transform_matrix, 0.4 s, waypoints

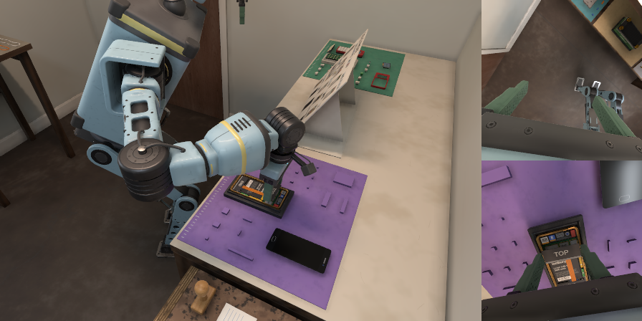R 423 -441 52, -5 3 -100, -48 -88 0, 61. L 345 429 208, 0 0 -100, 0 -100 0, 110. Base. Camera 332 -1022 689, 0 74 -68, 100 0 0
right matrix: 0.874 -0.484 -0.054 0.423 -0.483 -0.875 0.026 -0.441 -0.060 0.003 -0.998 0.052; gripper: 0.061
left matrix: 1.000 0.001 0.000 0.345 0.001 -1.000 0.000 0.429 0.000 0.000 -1.000 0.208; gripper: 0.110
base: 0.000 0.000 0.000

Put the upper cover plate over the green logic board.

right matrix: 0.885 -0.462 -0.054 0.424 -0.461 -0.887 0.029 -0.440 -0.061 -0.001 -0.998 0.043; gripper: 0.059
